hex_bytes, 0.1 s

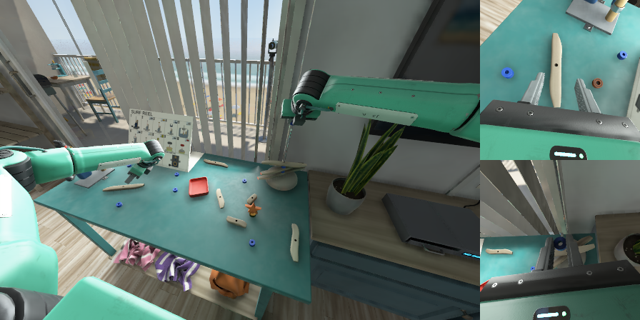R 200 251 565, 12 69 71, 99 0 -17, 20. L -517 523 552, -72 69 -2, -2 0 100, 52. Base. Head 17 36. Camera 596, 0 61 79, 100 1 0

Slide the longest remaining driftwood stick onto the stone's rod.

800800800800800800FFE8227F783B8447FC7BC878800800800800800
